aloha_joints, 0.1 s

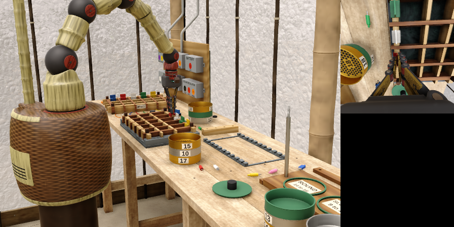R joints -2 31 33 75 0 40 -65, 670 27 93, 0 0 -100, -92 39 1, 3. Torso joints 302. Base. Camera -814 -1468 605, 68 69 -25, 71 -71 -3
[-0.039, 0.549, 0.576, 1.316, 0.008, 0.698, -1.142, 0.02, 0.302, 0.000, 0.000, 0.000]

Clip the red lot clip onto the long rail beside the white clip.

[-0.040, 0.564, 0.582, 1.310, 0.007, 0.683, -1.140, 0.00, 0.302, 0.000, 0.000, 0.000]
